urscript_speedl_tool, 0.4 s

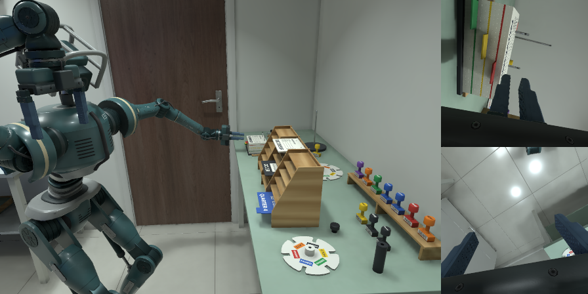R -346 146 591, 0 100 0, 33 0 94, 110. L 105 498 1575, 99 11 0, 11 -99 -1, 14. Base. Camera 594, -1 33 94, 100 4 0

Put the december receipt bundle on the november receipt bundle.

speedl(in_tool([0.000, 0.000, 0.000, 0.00, 0.00, 0.00]), a=5) # right
rq_move(0) # right
speedl(in_tool([-0.213, 0.052, 0.010, -0.06, -0.02, 0.00]), a=5) # left
rq_move(215) # left
set_base([0.000, 0.000, 0.000])
